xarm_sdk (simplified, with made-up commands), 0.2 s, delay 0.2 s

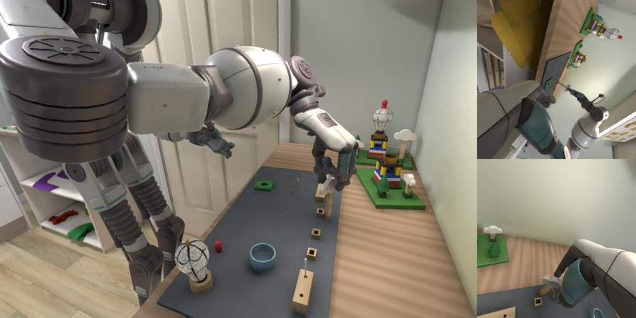R 691 -142 122, 0 0 -100, 72 -69 0, 12, tips 21 35 154, 23 81 155, 8 55 93. L 319 127 146, 30 -72 62, -69 29 66, 119, tips 21 14 152, 30 -130 154, 6 -130 154. Base. Camera 632 -689 415, -26 88 -40, 96 25 -7
right.set_servo_cartesian([691.4, -141.5, 122.2, -179.9, 0.1, 46.0])
right.set_gripper_position(88)
right.move_thumb(20.8, 35.0, 153.5)
right.move_index(23.3, 81.1, 154.8)
right.move_middle(8.1, 54.5, 92.8)
left.set_servo_cartesian([318.9, 127.3, 146.2, 46.7, -24.5, 43.6])
left.set_gripper_position(850)
left.move_thumb(21.5, 13.7, 151.9)
left.move_index(29.9, -129.6, 153.6)
left.move_middle(5.8, -130.1, 154.5)
base.move(0.0, 0.0, 0.0)

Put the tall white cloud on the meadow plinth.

right.set_servo_cartesian([691.5, -141.6, 115.2, -179.9, 0.1, 46.0])
right.set_gripper_position(91)
right.move_thumb(21.0, 34.8, 153.6)
right.move_index(22.5, 80.8, 154.7)
right.move_middle(8.1, 54.5, 92.7)
left.set_servo_cartesian([318.6, 127.2, 145.9, 46.7, -24.5, 43.6])
left.move_thumb(21.5, 13.5, 151.9)
base.move(-0.1, -0.1, 0.0)
